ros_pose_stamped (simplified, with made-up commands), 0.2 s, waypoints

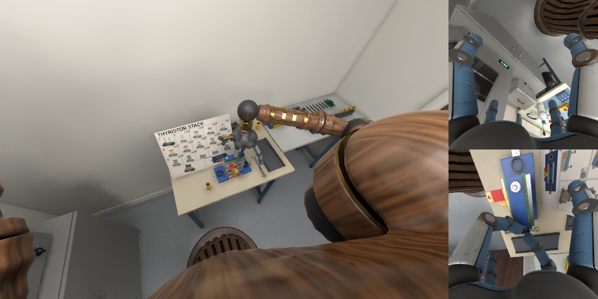R 483 -282 184, -2 0 -100, 58 -82 -1, 10, tips 0 -15 163, 116 0 177, 0 15 163, -116 0 177. L 128 526 514, 0 0 -100, 0 -100 0, 195, tips 0 110 179, 110 0 179, 0 -110 179, -110 0 179. Base. Head -22 55. Camera 102 -28 854, 53 -22 -82, -38 -93 0
right_pose: {position: {x: 0.4835, y: -0.2819, z: 0.1841}, orientation: {x: -0.953, y: -0.303, z: 0.008, w: 0.004}}
right_gripper: {position: 0.0098}
right_thumb: {thumb_x: 0.0000, thumb_y: -0.0147, thumb_z: 0.1632}
right_index: {index_x: 0.1161, index_y: 0.0002, index_z: 0.1772}
right_middle: {middle_x: 0.0002, middle_y: 0.0147, middle_z: 0.1629}
right_ring: {ring_x: -0.1162, ring_y: -0.0002, ring_z: 0.1772}
left_pose: {position: {x: 0.1276, y: 0.5257, z: 0.5142}, orientation: {x: 1.000, y: 0.000, z: -0.001, w: 0.000}}
left_gripper: {position: 0.1954}
left_thumb: {thumb_x: 0.0000, thumb_y: 0.1098, thumb_z: 0.1788}
left_index: {index_x: 0.1098, index_y: 0.0000, index_z: 0.1788}
left_middle: {middle_x: 0.0000, middle_y: -0.1098, middle_z: 0.1788}
left_ring: {ring_x: -0.1098, ring_y: 0.0000, ring_z: 0.1788}
base: {forward: 0.0000, left: 0.0000, turn_left: 0.000}
head: {pan: -0.385, tilt: 0.958}

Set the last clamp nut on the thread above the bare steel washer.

right_pose: {position: {x: 0.4838, y: -0.2820, z: 0.1845}, orientation: {x: -0.862, y: -0.506, z: 0.006, w: 0.006}}
right_gripper: {position: 0.0150}
right_thumb: {thumb_x: 0.0000, thumb_y: -0.0162, thumb_z: 0.1627}
right_index: {index_x: 0.1250, index_y: 0.0002, index_z: 0.1732}
right_middle: {middle_x: 0.0002, middle_y: 0.0178, middle_z: 0.1629}
right_ring: {ring_x: -0.1242, ring_y: -0.0002, ring_z: 0.1732}
left_pose: {position: {x: 0.1277, y: 0.5258, z: 0.5143}, orientation: {x: 1.000, y: 0.000, z: 0.000, w: 0.000}}
base: {forward: 0.0001, left: 0.0000, turn_left: 0.000}
head: {pan: -0.383, tilt: 0.959}
